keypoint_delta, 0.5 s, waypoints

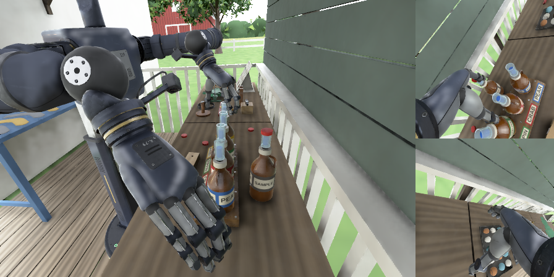R -51 236 191, 0 100 0, 76 0 -65, 96, tips 15 -26 115, 21 120 115, 4 120 116, -13 121 113, -28 116 93. L 27 221 618, 0 100 0, -74 0 67, 95, tips 15 8 124, 23 -100 126, 6 -104 125, -10 -40 66, -21 -39 59. Base. Camera 583, -3 48 88, 100 6 0

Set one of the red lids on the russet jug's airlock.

R500500500t500500500m500500500r500500500l500501499 L442565633561500491438499510t499478500i501520499m500523500r500500500l500500500 B500500500
